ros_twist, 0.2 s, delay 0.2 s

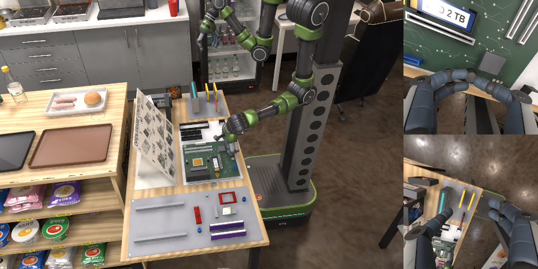R 392 -316 294, 0 0 -100, -91 -41 0, 65, tips 0 -42 145, 12 40 146, -12 40 146. L 369 267 26, 0 -1 -100, 27 -96 1, 7, tips 0 12 130, 12 -13 131, -12 -10 131. Base. Camera 577 1327 1068, -6 -75 -65, -99 11 -4

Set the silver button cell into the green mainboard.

right_twist: {linear: {x: 0.000, y: 0.000, z: 0.000}, angular: {x: 0.00, y: 0.00, z: 0.00}}
right_gripper: {position: 0.065}
right_thumb: {thumb_x: 0.000, thumb_y: 0.000, thumb_z: 0.000}
right_index: {index_x: 0.000, index_y: 0.000, index_z: 0.000}
right_middle: {middle_x: 0.000, middle_y: 0.000, middle_z: 0.000}
left_twist: {linear: {x: 0.003, y: 0.000, z: -0.017}, angular: {x: 0.00, y: 0.00, z: 0.00}}
left_gripper: {position: 0.000}
left_thumb: {thumb_x: 0.000, thumb_y: 0.000, thumb_z: 0.000}
left_index: {index_x: 0.000, index_y: 0.000, index_z: 0.000}
left_middle: {middle_x: 0.000, middle_y: 0.000, middle_z: 0.000}
cmd_vel: {linear: {x: 0.000, y: 0.000}, angular: {z: 0.00}}
